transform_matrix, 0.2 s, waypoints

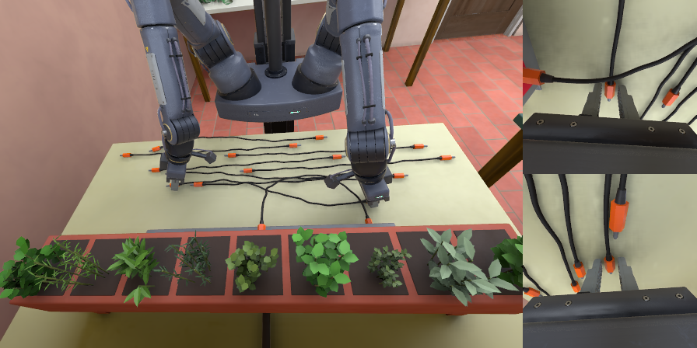R 444 -330 17, 6 -42 -91, 99 14 0, 24. L 529 238 18, -3 29 -96, -100 -9 0, 24. Base. Camera 868 2 583, -61 -9 -78, -1 99 -10
right matrix: -0.131 0.990 0.057 0.444 0.896 0.143 -0.421 -0.330 -0.424 -0.005 -0.905 0.017; gripper: 0.024
left matrix: 0.089 -0.996 -0.027 0.529 -0.952 -0.093 0.291 0.238 -0.293 0.000 -0.956 0.018; gripper: 0.024
base: 0.000 0.000 0.000

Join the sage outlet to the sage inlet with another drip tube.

right matrix: -0.143 0.988 0.058 0.443 0.897 0.154 -0.414 -0.329 -0.418 -0.008 -0.908 0.018; gripper: 0.000
left matrix: 0.086 -0.996 -0.031 0.529 -0.950 -0.091 0.300 0.238 -0.301 0.003 -0.954 0.017; gripper: 0.000
